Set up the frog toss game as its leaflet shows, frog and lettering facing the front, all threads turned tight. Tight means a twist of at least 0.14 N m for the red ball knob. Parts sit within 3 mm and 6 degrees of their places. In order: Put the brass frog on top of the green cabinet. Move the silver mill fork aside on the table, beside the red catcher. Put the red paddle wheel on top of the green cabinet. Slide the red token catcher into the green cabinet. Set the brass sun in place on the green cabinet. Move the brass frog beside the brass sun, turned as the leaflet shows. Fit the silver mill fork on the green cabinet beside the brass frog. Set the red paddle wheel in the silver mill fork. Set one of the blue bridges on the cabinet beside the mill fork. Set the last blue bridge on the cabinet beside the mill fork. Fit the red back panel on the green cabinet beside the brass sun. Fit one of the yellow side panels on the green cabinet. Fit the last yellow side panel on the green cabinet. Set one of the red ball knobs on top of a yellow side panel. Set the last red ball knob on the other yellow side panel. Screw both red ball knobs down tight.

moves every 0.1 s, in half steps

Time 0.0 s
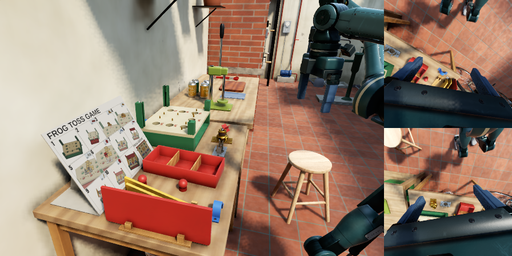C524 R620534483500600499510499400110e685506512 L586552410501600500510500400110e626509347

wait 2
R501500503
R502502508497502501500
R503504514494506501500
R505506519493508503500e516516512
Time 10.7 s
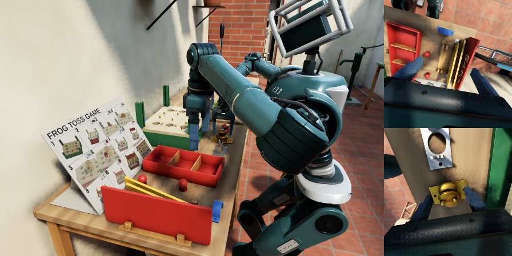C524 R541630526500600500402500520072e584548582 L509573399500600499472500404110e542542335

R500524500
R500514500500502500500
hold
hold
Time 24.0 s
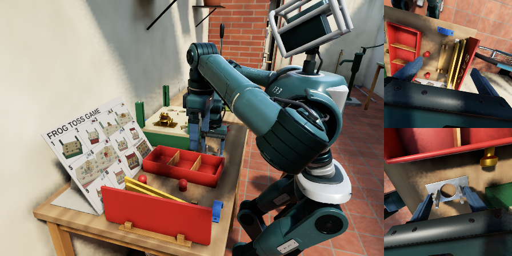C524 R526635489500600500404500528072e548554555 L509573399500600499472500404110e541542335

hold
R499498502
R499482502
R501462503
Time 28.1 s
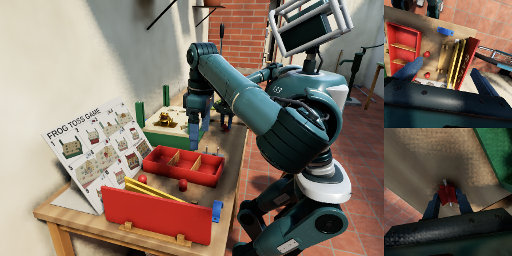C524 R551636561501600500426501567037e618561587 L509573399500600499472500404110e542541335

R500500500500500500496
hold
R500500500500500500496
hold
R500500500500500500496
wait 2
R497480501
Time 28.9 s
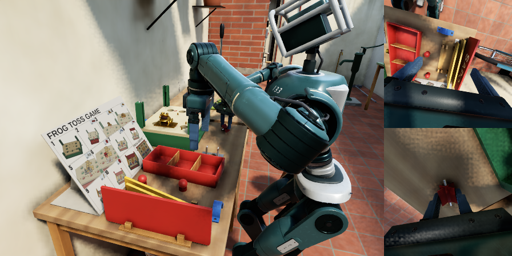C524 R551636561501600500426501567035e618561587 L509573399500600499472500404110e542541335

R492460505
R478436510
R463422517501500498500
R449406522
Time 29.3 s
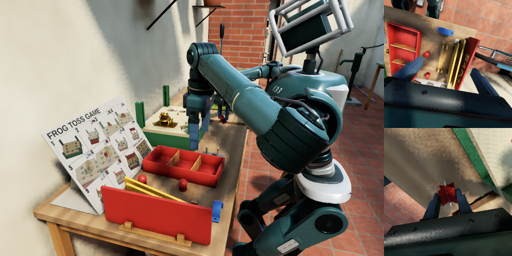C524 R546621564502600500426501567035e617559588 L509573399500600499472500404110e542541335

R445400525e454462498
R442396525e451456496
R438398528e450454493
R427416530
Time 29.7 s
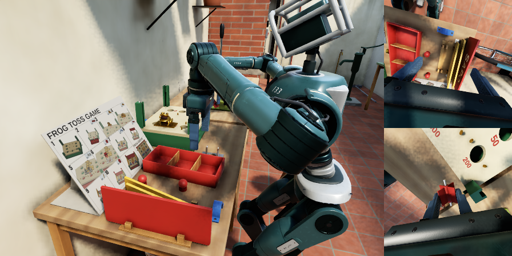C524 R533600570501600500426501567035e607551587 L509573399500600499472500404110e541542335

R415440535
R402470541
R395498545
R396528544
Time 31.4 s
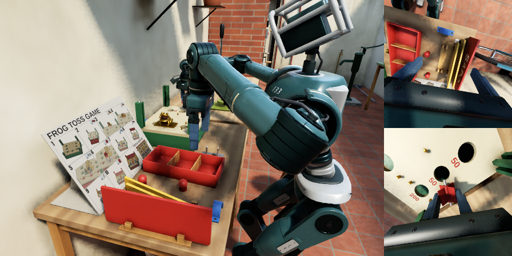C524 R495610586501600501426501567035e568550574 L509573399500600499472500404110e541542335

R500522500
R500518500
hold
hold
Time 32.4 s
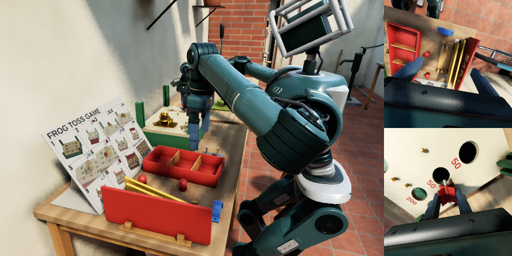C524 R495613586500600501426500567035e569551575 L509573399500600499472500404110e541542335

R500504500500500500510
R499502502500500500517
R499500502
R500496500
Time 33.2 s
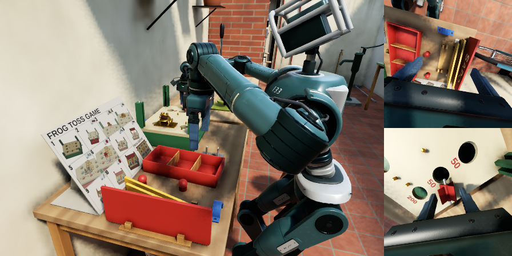C524 R495611586500600501426500567052e569551575 L509573399500600499472500404110e541542335

R502452466500510500500
R501454433500520500496
R503468403500532500500
R505482385500538500500
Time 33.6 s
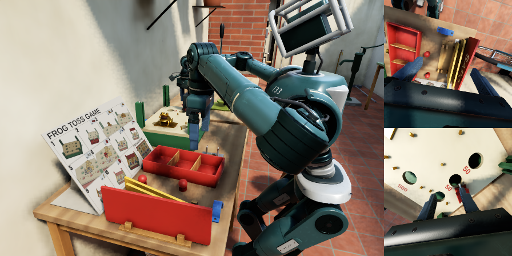C524 R495603571500600501438499579052e570546574 L509573399500600499472500404110e541542335

R506488377500540500500
R504488376498540499500e480474479
R504488376498542499500
R504490376500542500496
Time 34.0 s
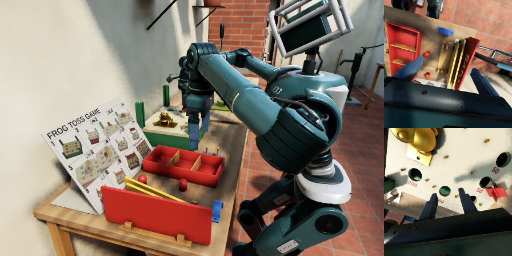C524 R495600545500600501464499593044e566541571 L509573399500600499472500404110e541542335

R504490376500542500500
R504490378498540499496
R504492378498540499500
R503494377500542500496e459476444
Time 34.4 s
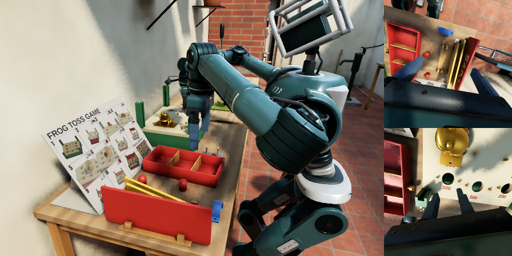C524 R495599519501600501492499600036e558537562 L509573399500600499472499404110e541542335

R503496377500542500500e457476436
R503502377500540500496e455480428
R503520384497538501500
R503542396499536502500
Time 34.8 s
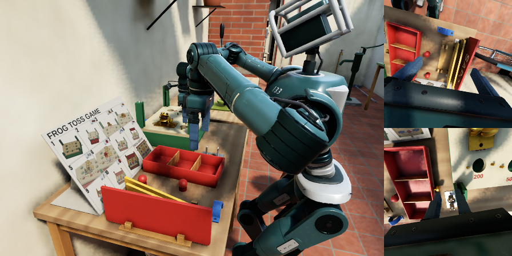C524 R496601494500600501520499598032e549533548 L509573399500600499472499404110e541542335

R501572423500528500500
R499590445498518499500
R499588464497512501500
R502572471499510502500
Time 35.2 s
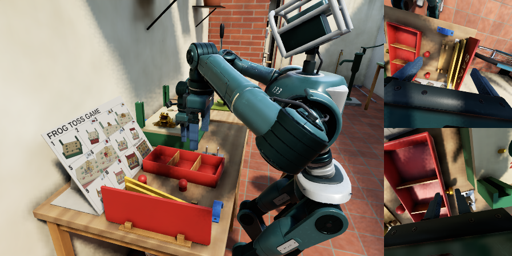C524 R495618483501600501533499594032e542540538 L508573399500600499472499404110e541542335

R501552479500508500500
R498534487
R500518496
R501506498
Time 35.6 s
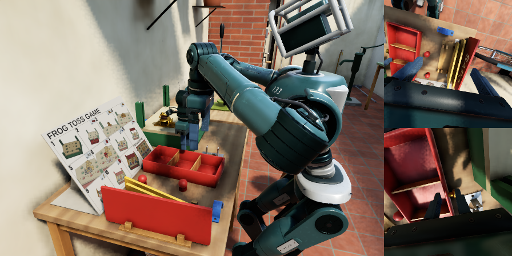C524 R496624480501600501536499593032e539544536 L509573399500600499472500404110e541542335

hold
hold
R495514497
R490530494499500502500
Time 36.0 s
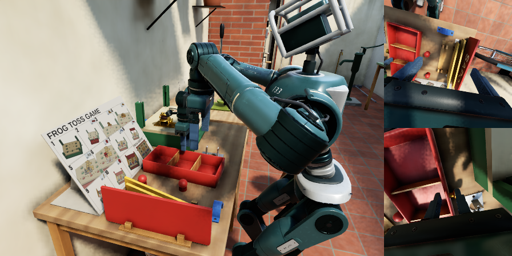C524 R495626480501600501536499593032e539545535 L509573399500600499472500404110e541542335

R493542493
R495542497
R498536499
R500526500
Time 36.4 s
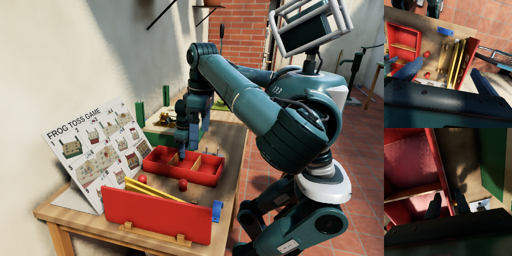C524 R494633479500600500535500593032e537550533 L509573399500600499472500404110e541542335

hold
R500504500
hold
R500500500500498500468
hold
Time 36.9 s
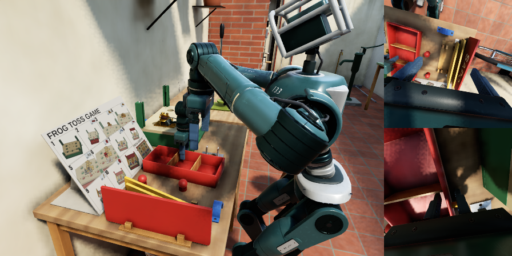C524 R494635479500600500535500594029e537551533 L509573399500600499472500404110e541542335

hold
hold
hold
hold
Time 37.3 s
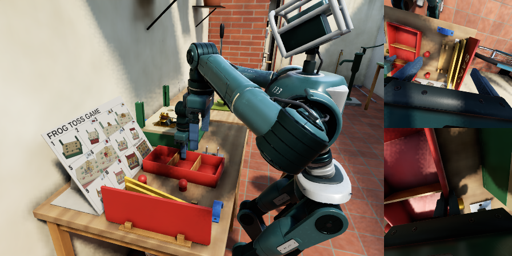C524 R494635479500600500535500594006e537551533 L509573399500600499472500404110e541542335

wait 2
R501478503500502500500
R503454507500504500500
R513424513499510502500e520444521
R525402525500516500500e529432532
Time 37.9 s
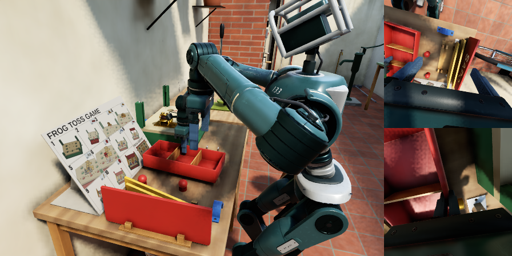C524 R495627481500600501538499593006e539545535 L508573399500600499472500404110e541542335

R533386534500524500500
R538382537500528500500
R543384541500530500500
R547390545498532499500
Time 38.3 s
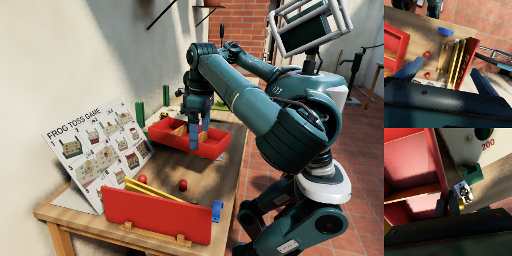C524 R503603488499600501555499584006e549530545 L509573399500600499472500404110e541542335

R564424563498544499500
R582460581500558500500
R592486592500566500500
R592492594497568501500e606488584
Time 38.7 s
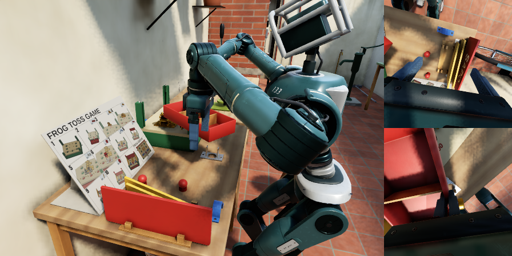C524 R516593501500600502578499562006e566523560 L508573399500600500472500404110e541542335

R593496593497566501500e613498579
R593496593500566500500
R593496593500568500500
R591496593500568500500
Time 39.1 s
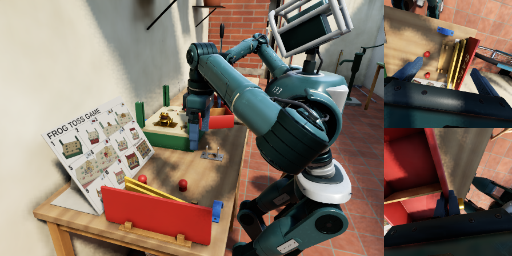C524 R538592523500600501599500512006e590525575 L508573399500600500472500404110e542542335

R586504588499564502500e624586562
R579522582499556502500
R550562552500536500500
R518594520500514500500e519570519
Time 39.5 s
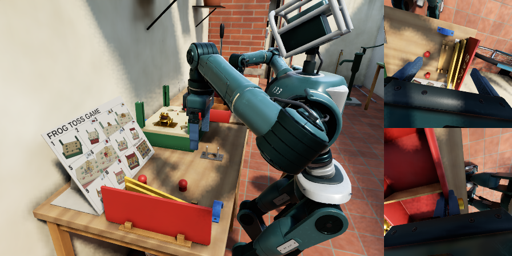C524 R554597538500600500596500473006e612543585 L509573399500600499472500404110e541542335

R501598503500502500500e494550510
R498584499e493542507
R500558500e495532504
R500538500
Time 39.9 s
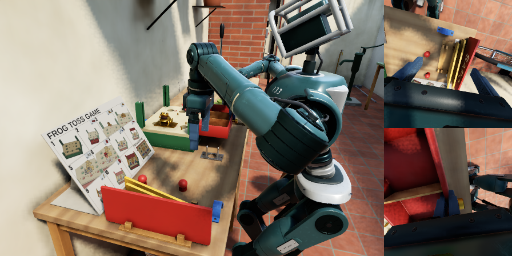C524 R554616539501600501596499472006e610552587 L509573399500600499472500404110e541542335

R498518499
hold
hold
hold
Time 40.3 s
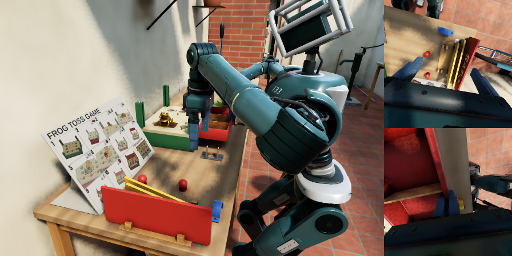C524 R554618538501600501596500472006e610553587 L509573399500600499472500404110e541542335

R502512501499502502500
R503528499
R503538499499504502500
R503540499499504502500e497520501
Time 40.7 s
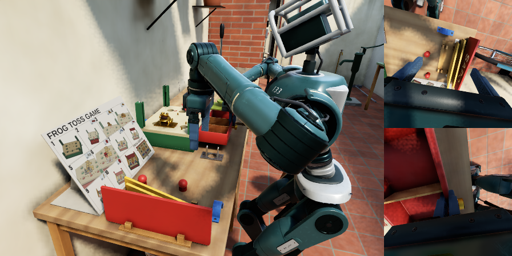C524 R555625539501600501595500470006e609554587 L509573399500600499472500404110e541542335

R504540498499504502500
R501536498499504502500
R487520502
R478504505
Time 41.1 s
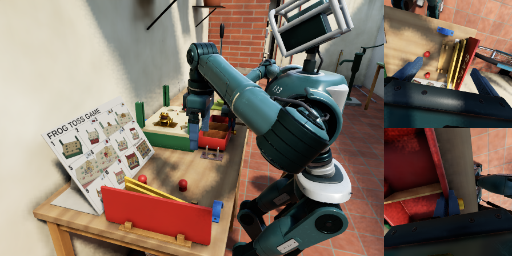C524 R554631539501600500595499468006e608557588 L509573399500600499472500404110e542541335

R479498496
R486498489
R489498495501496503500
R488496509501492503500
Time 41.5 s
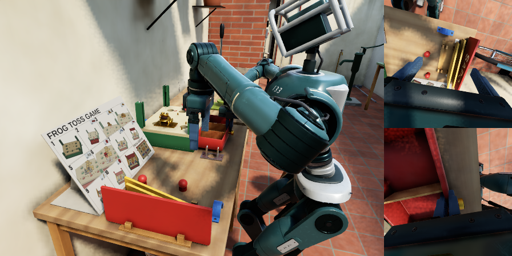C524 R551631538501600501595500469006e604556587 L509573399500600499472500404110e542541335

R476496516
R467496515499494502500
R477498511
hold
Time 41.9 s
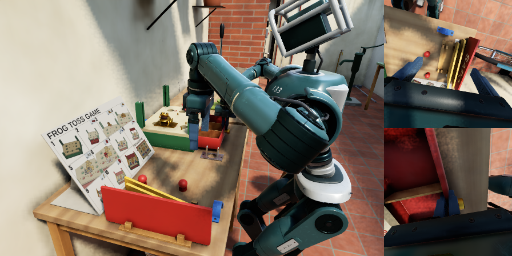C524 R546631541501600500596499473006e602555587 L508573399500600499472500404110e542541335

hold
hold
R481498505
R462498512
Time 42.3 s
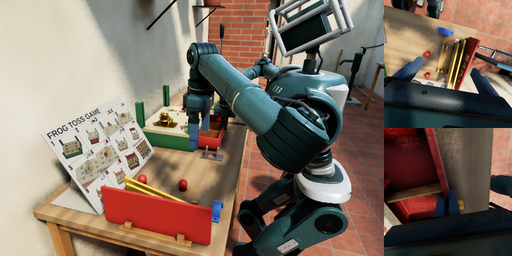C524 R544631542500600500596500473006e601555587 L509573399500600499472500404110e542541335

R446498516e463486491
R440498517
R439498519
R440498517
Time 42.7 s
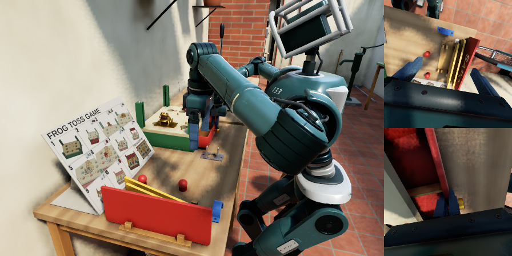C524 R532631546501600500596499473006e593553585 L509573399500600499472500404110e541542335

R452502513
R466502510
R481500505
hold
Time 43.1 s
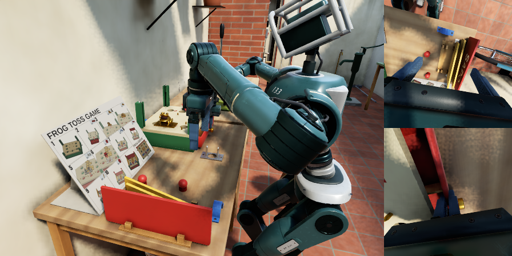C524 R526632547500600500596500473006e587553584 L509573399500600499472499404110e541542335

hold
hold
R499500502500500500510
R499498502500500500515
hold
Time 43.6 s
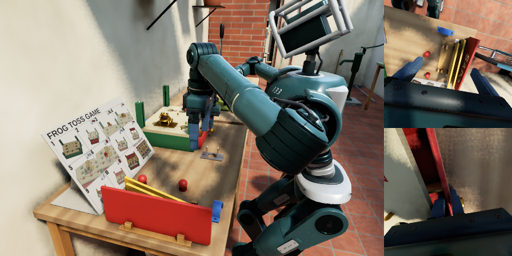C524 R525632548500600500596500473020e587553584 L509573399500600499472500404110e541542335

hold
hold
R500498500
R500482500
R501464498
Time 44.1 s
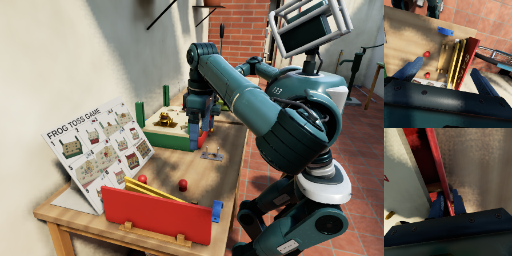C524 R526630548500600500596500473021e587552584 L509573399500600499472500404110e541542335

R509452494
R517452487
R534470476
R548492464e517492503
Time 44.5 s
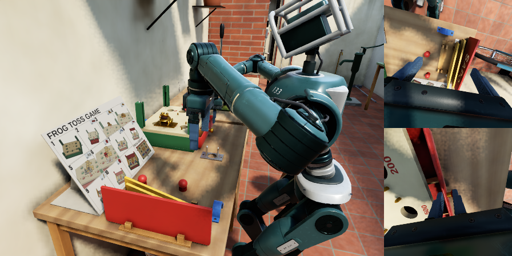C524 R528622546500600500596500473021e591550584 L509573399500600499472500404110e541542335

R551506459
R547516461499500497500
R529540476499500497500
R507556493
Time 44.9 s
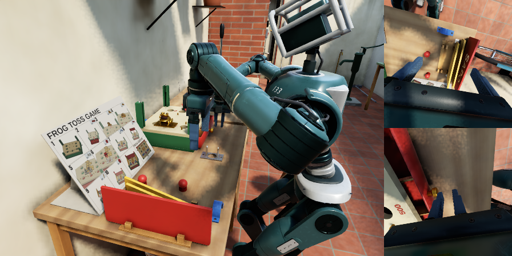C524 R538625537501600500596499473021e592551585 L509573399500600499472500404110e542542335

R481550505
R461530509
R456512510
R461504509
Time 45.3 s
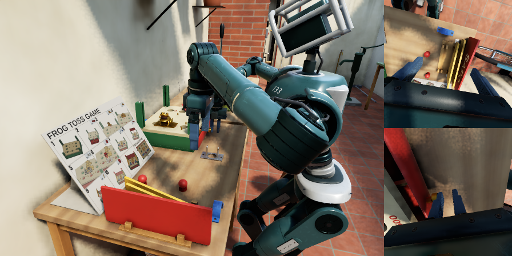C524 R532632539501600500596499473021e587553584 L509573399500600499472500404110e542542335

R471500508
R482500506
R491500504
hold
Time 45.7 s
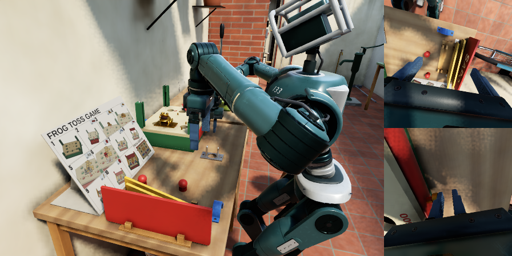C524 R529633540502600500596498473020e584553583 L509573399500600499472500404110e542542335

R493500503
hold
R494500501
R504496500e508494502
R513490498e512490503
R513474498
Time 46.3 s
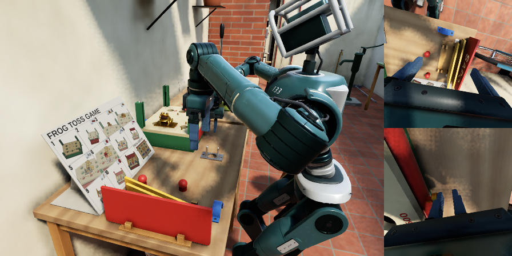C524 R530632540501600500596499473021e585552583 L508573399500600499472500404110e541542335

R506456501
R495432520
R487418544
R476416570
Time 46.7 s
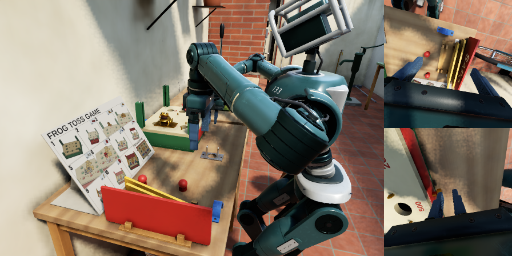C524 R529619544501600500596499473021e590549584 L509573399500600499472500404110e541542335

R471424590
R465432603
R464438607e508484498
R463446609
